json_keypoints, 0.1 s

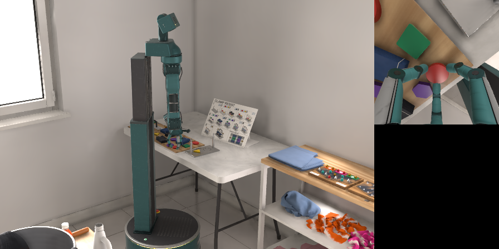R 63 236 23, 0 0 -100, -55 -83 0, 45, tips 0 -29 152, 28 16 152, -27 16 152. Base. Camera 601 -2987 1288, -13 94 -32, 99 14 0
{"arm": {"points": [63.6, 236.7, 142.9, 81.0, 263.5, 22.8, 45.2, 209.3, 23.1], "thumb": [0.0, -29.4, 152.0], "index": [27.5, 15.9, 151.9], "middle": [-26.9, 15.5, 152.0]}, "base": [0.0, 0.0, 0.000]}

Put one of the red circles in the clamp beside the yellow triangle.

{"arm": {"points": [74.8, 236.2, 157.8, 89.2, 256.2, 37.7, 59.3, 215.7, 38.0], "thumb": [0.0, -20.1, 149.0], "index": [15.4, 9.4, 147.7], "middle": [-14.9, 9.1, 147.7]}}
